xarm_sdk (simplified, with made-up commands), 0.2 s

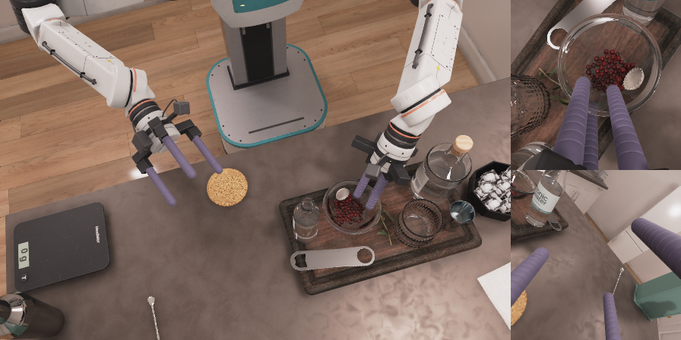R 742 -304 195, 91 36 -22, 20 8 98, 116. L 837 39 79, 35 -41 -84, -69 -72 7, 27. Camera 1114 -216 967, -42 4 -91, 26 96 -8
right.set_servo_cartesian([742.3, -304.1, 195.2, 102.7, 0.0, 111.6])
right.set_gripper_position(850)
left.set_servo_cartesian([836.5, 39.1, 79.0, 175.5, -32.7, -41.1])
left.set_gripper_position(199)

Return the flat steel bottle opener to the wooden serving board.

right.set_servo_cartesian([742.2, -304.0, 195.2, 102.7, 0.0, 111.6])
left.set_servo_cartesian([837.3, 37.2, 81.0, 175.6, -32.7, -41.2])
left.set_gripper_position(294)
